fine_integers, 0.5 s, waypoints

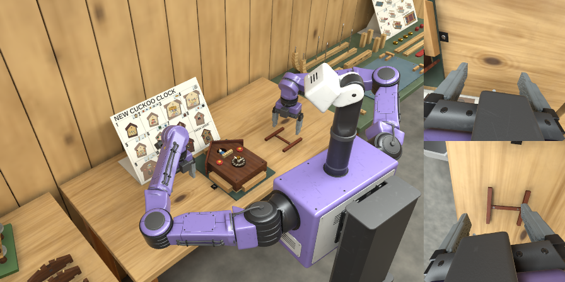R 498 -247 968, 0 1 -100, 93 38 0, 94. L 498 268 967, 1 0 -100, -12 99 0, 94. Base. Camera -460 726 2031, 65 -41 -64, -57 -82 -5
49847,-24684,96796,-17459,-26041,-113,9350,49765,26818,96708,-1832,31307,-9,9400,0,0,0

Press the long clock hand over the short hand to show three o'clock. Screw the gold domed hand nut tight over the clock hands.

49917,-26790,96669,-17480,-26063,-5,9350,49779,26858,96693,-1854,31322,-14,9400,-8,0,1
